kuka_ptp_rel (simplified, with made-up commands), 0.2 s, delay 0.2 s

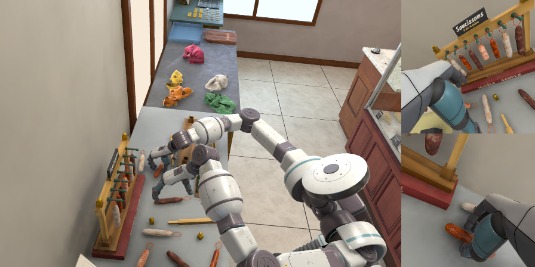R joints -49 105 87 100 61 -70 57, 788 -542 27, 0 0 -100, 89 -45 0, 37, tips 21 29 153, 30 85 155, 6 87 154. L joints 142 13 -77 91 69 -98 74, 765 -147 266, 0 0 -100, -100 0 0, 119, tips 22 14 152, 30 -130 154, 6 -130 154. Torso joints 277. Base. Camera 911 756 1332, -20 -76 -62, -98 19 8

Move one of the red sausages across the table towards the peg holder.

R: PTP_REL {A1 -0.01, A2 0.00, A3 -0.03, A4 0.03, A5 -0.03, A6 0.03, A7 0.05}
R: GRIP(23.2)
R: SET_thumb({thumb_x 0.1, thumb_y 2.4, thumb_z 0.0})
R: SET_index({index_x 0.0, index_y -3.7, index_z 0.0})
R: SET_middle({middle_x 0.0, middle_y -4.4, middle_z 0.0})
